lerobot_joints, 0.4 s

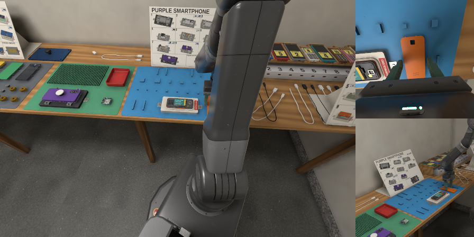R joints -32 29 109 -3 42 8, 415 138 26, 2 -2 -100, 43 -90 3, 62. Torso joints 368. Base. Camera -106 37 598, 51 29 -81, 50 -87 0
{"j1.pos": -32.1, "j2.pos": 29.0, "j3.pos": 108.5, "j4.pos": -2.5, "j5.pos": 42.4, "j6.pos": 8.3, "grip.pos": 56, "t1.pos": 368.1, "forward.pos": 0.0, "left.pos": 0.0, "turn_left.pos": 0.0}

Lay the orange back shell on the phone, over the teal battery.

{"j1.pos": -31.8, "j2.pos": 30.4, "j3.pos": 108.7, "j4.pos": -1.8, "j5.pos": 40.8, "j6.pos": 7.5, "grip.pos": 56, "t1.pos": 368.1, "forward.pos": 0.0, "left.pos": 0.0, "turn_left.pos": 0.0}
